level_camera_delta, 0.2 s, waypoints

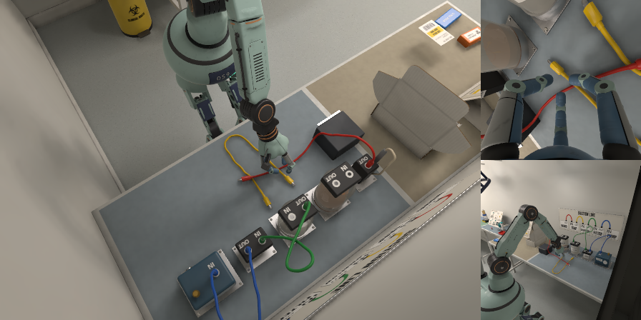R 122 937 398, 35 89 -30, -65 46 60, 30, tips 0 -23 146, 20 12 146, -20 11 147. Base. Camera 991, -1 91 41, 100 2 0

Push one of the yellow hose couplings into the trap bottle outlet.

R503507498499500500501t500500500i500500500m499500500 B500500500
